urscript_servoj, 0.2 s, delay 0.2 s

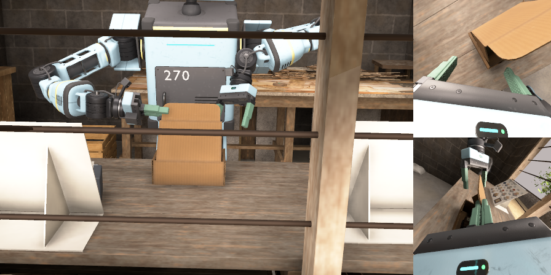R joints 77 51 -75 104 -20 34 40, 468 -64 191, 7 100 -6, 70 -1 72, 2. L joints 128 44 -117 129 61 -56 51, 462 134 157, 48 -23 -84, -65 -74 -17, 107. Torso joints 468. Base. Camera 1903 64 491, -97 0 -26, 0 100 1
servoj([1.3386, 0.8905, -1.3126, 1.8168, -0.3444, 0.6008, 0.6925]) # right
rq_move(251) # right
servoj([2.2325, 0.7730, -2.0448, 2.2514, 1.0588, -0.9712, 0.8987]) # left
rq_move(8) # left
set_torso([0.468])
set_base([0.000, 0.000, 0.0000])

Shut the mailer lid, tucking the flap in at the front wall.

servoj([1.3447, 0.8907, -1.3166, 1.8170, -0.3474, 0.5994, 0.6984]) # right
rq_move(255) # right
servoj([2.2569, 0.6414, -2.0028, 1.9395, 1.6825, -1.0680, 0.0188]) # left
rq_move(0) # left
